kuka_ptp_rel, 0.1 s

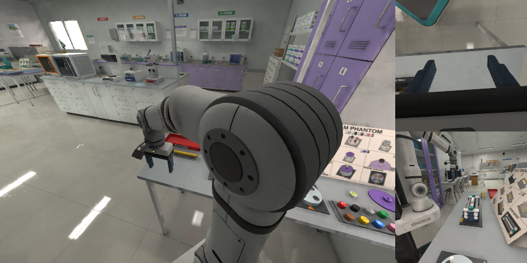R joints -6 -5 121 0 64 53, 408 41 209, 0 1 -100, 72 69 0, 80. Torso joints 437. Base. Camera 0 105 638, 72 -42 -55, -51 -86 0

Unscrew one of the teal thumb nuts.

PTP_REL {A1 3.12, A2 0.07, A3 0.45, A4 -0.01, A5 -0.43, A6 7.63}
